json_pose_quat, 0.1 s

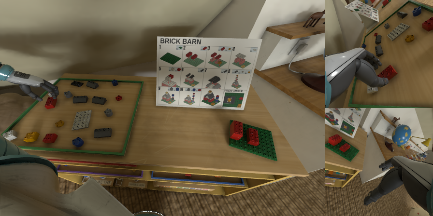R 455 -355 199, 0 0 -100, 100 0 0, 96, tips 15 -12 123, 21 106 124, 4 106 125. L 297 724 50, 0 0 -100, -77 64 0, 44, tips 15 -17 124, 21 -76 126, 4 -77 125. Base. Head 32 49. Camera 229 41 457, 56 35 -76, 53 -85 0
{"right": {"position": [0.455, -0.355, 0.199], "rotation": [0.000, 0.707, 0.707, 0.000], "gripper": 0.096, "thumb": [0.015, -0.012, 0.123], "index": [0.021, 0.106, 0.124], "middle": [0.004, 0.106, 0.125]}, "left": {"position": [0.297, 0.724, 0.050], "rotation": [0.000, 0.427, -0.904, 0.001], "gripper": 0.044, "thumb": [0.015, -0.017, 0.124], "index": [0.021, -0.076, 0.126], "middle": [0.004, -0.077, 0.125]}, "base": [0.000, 0.000, 0.000], "head": [0.559, 0.856]}

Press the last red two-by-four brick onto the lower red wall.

{"left": {"position": [0.295, 0.726, 0.038], "rotation": [0.000, 0.431, -0.902, 0.001]}}
